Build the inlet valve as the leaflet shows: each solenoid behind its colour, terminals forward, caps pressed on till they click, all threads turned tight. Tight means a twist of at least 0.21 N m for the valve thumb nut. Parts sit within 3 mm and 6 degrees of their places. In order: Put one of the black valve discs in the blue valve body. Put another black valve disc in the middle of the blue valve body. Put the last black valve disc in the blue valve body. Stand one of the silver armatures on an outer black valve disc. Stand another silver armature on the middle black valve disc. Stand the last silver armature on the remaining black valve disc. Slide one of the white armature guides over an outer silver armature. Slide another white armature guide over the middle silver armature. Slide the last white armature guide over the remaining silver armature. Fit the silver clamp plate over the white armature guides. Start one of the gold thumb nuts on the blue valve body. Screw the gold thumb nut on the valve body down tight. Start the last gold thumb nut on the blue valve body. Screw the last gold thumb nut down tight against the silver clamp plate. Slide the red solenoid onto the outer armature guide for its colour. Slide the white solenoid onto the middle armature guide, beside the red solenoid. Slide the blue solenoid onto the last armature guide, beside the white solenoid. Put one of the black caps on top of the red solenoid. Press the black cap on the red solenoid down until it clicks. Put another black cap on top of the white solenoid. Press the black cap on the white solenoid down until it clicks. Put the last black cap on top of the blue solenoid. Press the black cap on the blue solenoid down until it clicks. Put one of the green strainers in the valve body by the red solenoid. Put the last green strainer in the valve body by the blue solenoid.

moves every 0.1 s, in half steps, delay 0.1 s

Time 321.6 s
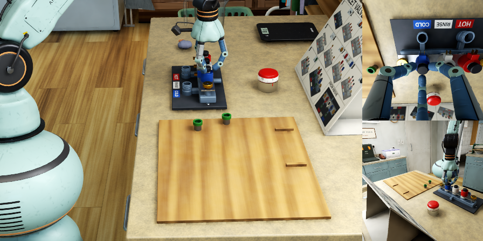C530 R520687647500600500549500587028t500477646i519512646m481510646e453582608

R500482500
R500480500
R500486500i501501501
Rm500501500
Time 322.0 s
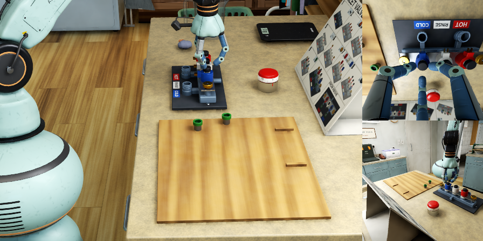C530 R520683647501600500549499587031t500477646i520512646m479511646e452581607

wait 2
Rt500504501i495497500m504498501
hold
R497502500t500504500m504498500
Rt500505500i495497500m505497500
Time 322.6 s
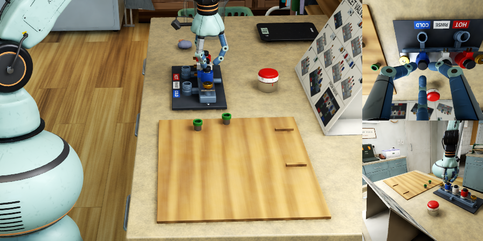C530 R520682647500600500549500587026t500479647i518511647m481511647e452581607

Rt500506500i495497500m505497500
R499500501i495497500m505497500
Rt500505500i495497500m505497500
R500502500t500505500i495497500m506497500
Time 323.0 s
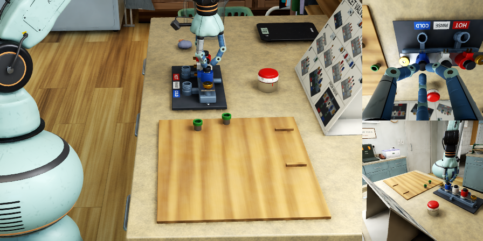C530 R519683647500600500549500587014t500485647i513508647m486508647e452581607

Rt500505500i495497500m505497500
Rt500505500i494496499m506497499
Rt500506500i495497499m506496499
R500502500t500502499i498499499m502499499
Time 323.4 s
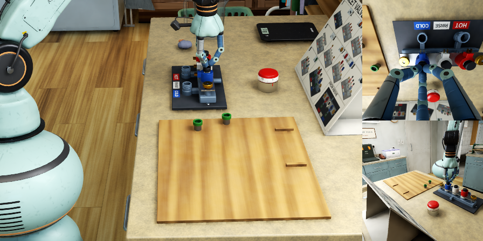C530 R519683647500600500549500587002t500491647i507504647m492505647e452581607

R500506500t500505497i493496496m507496496
R500508500t500505497i493496496m507496496
R500512500i493496497
R500516500
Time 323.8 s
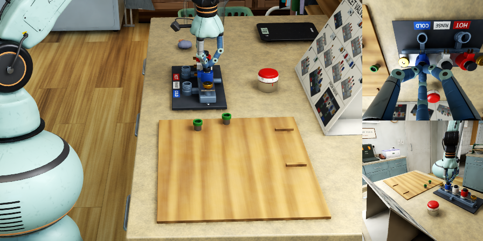C530 R519684647500600500549499587000t500492647i506504647m493504647e452581607

R500520500t500506497i491495496m508496496
R500526500t500510495i487493492m513493492
R499528499t500512494i484491490m516491490
R500530497
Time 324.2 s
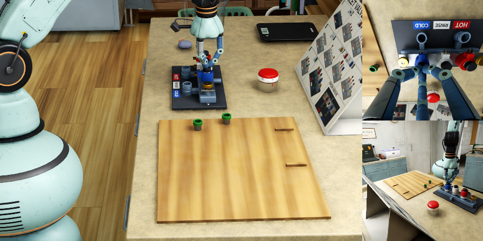C530 R519684647501600501549499587000t500493647i506503647m494503647e452581608

R501532499t500512494
R500530500
R500522500
R501514499
R501502499
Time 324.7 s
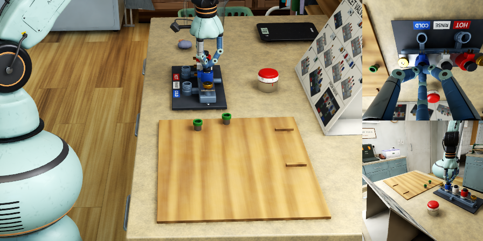C530 R519684647501600501549499587000t500493646i505503646m494503646e452581608

R499492499
R499492499
R500494500
hold
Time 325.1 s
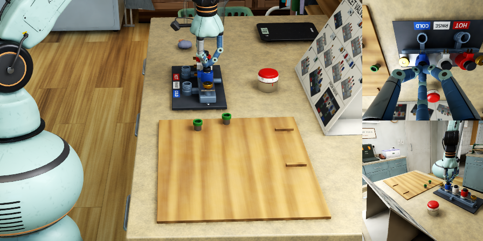C530 R519683647500600500549500587000t500493647i505503647m494503647e452581607

hold
Rt500511494i485491490
Rt500505496i492495494m508496494
R500502500t500493499i505503498m495503498
Rt500484500i514508500m486508500
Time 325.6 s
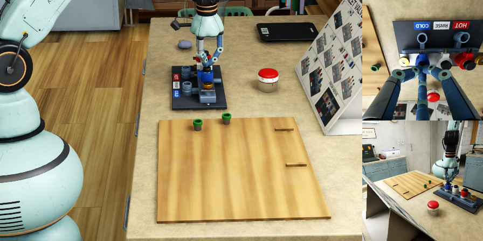C530 R519683647500600500549500587000t500492646i506503647m494503647e452581607

Rt500484501i515509501m486508501
Rt500489501
R501502499i505503500
R501506499
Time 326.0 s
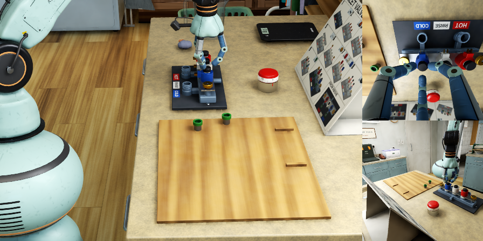C530 R519683647500600500549500587029t500477647i520511647m481511647e452581607

R500512500
R499516501
R500518500
R500516500
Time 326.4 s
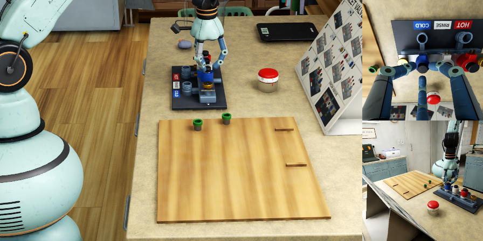C530 R519686647500600500549500587030t500476647i520511646m480511647e453582608

R500510500
hold
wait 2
Rt500505500i496498500m505497499
hold
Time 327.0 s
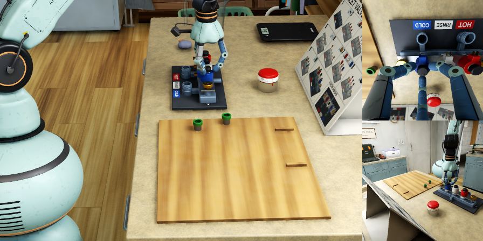C530 R519688647500600500549500587030t500476647i520511646m480511647e453583608

Rt500505500m505497500
Rt500505500i496498500m504498500
Rt500505500i496498500m500501500
Rt500502499i497498499m504498499
Rt500507496i491495495m510494495
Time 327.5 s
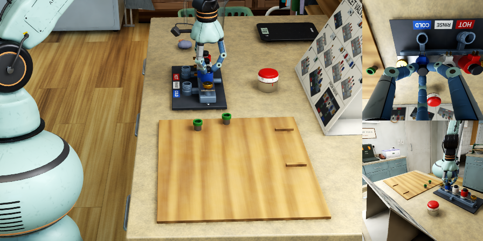C530 R519688647500600500549500587021t500482648i516510647m484509647e453583608

Rt500511494i486492492m516491492
R500498500t500509496i489494494m512493494
R500496500
R500494500t500509496i489494494m512493494
Rt500510495i487493493m513492492
Rt500512494i486492491m515491491
Ri485491491m516491491
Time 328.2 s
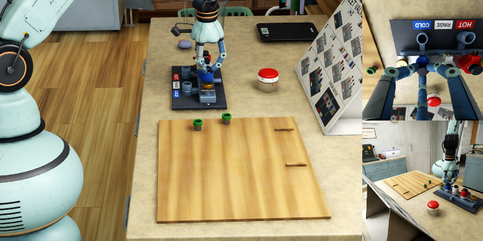C530 R519688647500600500549500587018t500483646i515509646m485508646e453583608

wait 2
Rt500506497i492496496m508495496
Rt500501500i499500500m500500501
Rt500498500i502501500m498501500
Rt500496500i503502500m497502500
Rt500490500i509505500m491506499
R500496500t500485500i513508500m487508500
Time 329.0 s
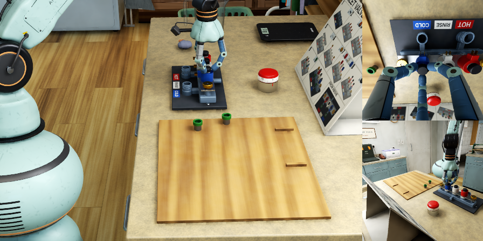C530 R519687647501600500549499587024t500480647i518510646m483509647e453582608

R500484500t500489500i510506500m489506500
R500466497500502500500m494504500
R501450490500510500500m498501500
R504444479500518500500
